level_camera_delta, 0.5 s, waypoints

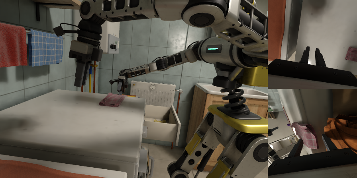R -75 272 1046, -8 50 -86, 5 87 50, 66. L -158 103 509, -18 98 2, 13 0 99, 20. Base. Camera 1120, 2 22 98, 100 -8 0

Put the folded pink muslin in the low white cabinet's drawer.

R497503468500500500499 L500500500 B500500500
